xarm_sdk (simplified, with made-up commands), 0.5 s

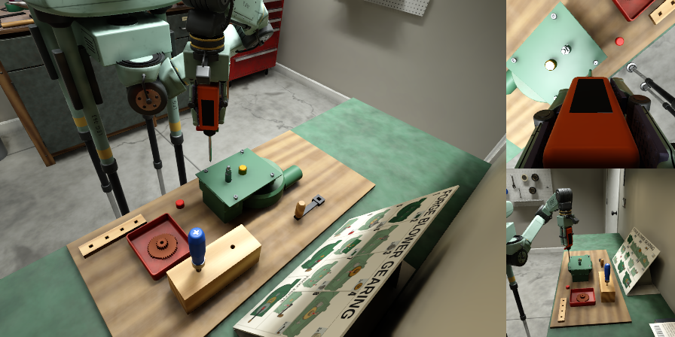R 541 1 274, -1 0 -100, -67 -74 1, 41. Camera 994 -318 623, -51 53 -68, 67 74 8
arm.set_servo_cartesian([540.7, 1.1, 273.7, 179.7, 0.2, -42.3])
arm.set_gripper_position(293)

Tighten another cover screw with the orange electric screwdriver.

arm.set_servo_cartesian([540.5, 96.9, 275.0, 179.6, 0.4, -44.4])
arm.set_gripper_position(226)
